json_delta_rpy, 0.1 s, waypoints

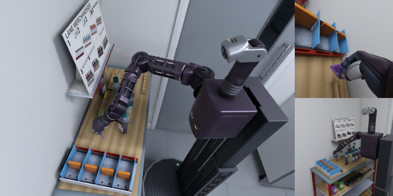R 542 -95 116, 10 -24 -96, 87 49 -3, 0, tips 13 33 104, 20 46 105, 5 45 106, -9 35 47, -18 35 43. Base. Camera 447 432 954, -15 -66 -73, -99 10 12

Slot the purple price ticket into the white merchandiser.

{"arm": {"position": {"x": -20.5, "y": 29.7, "z": 0.6}, "rotation": {"roll": 0.0, "pitch": 0.0, "yaw": 16.3}, "thumb": {"thumb_x": 0.8, "thumb_y": 13.4, "thumb_z": -4.5}, "index": {"index_x": -1.4, "index_y": -6.1, "index_z": -2.7}, "middle": {"middle_x": -1.1, "middle_y": -6.7, "middle_z": -3.7}, "ring": {"ring_x": -0.1, "ring_y": 0.1, "ring_z": -0.3}, "little": {"little_x": 0.3, "little_y": 0.1, "little_z": 0.1}}, "base": {"forward": -0.1, "left": 0.1, "turn_left": 0.0}}
